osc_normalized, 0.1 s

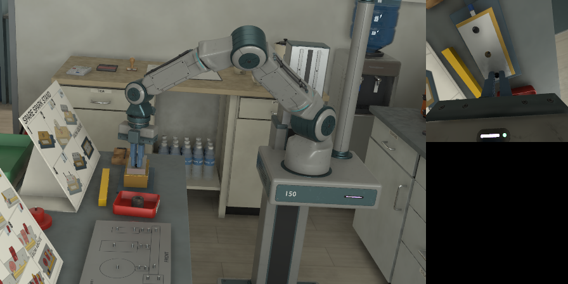R 108 -543 85, 0 0 -100, 29 96 0, 8. Base. Camera 1677 -465 734, -94 9 -34, 6 99 9

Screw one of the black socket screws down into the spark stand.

[0.000, 0.000, 0.000, -0.005, 0.003, -0.361, 1.00, 0.000, 0.000, 0.000]
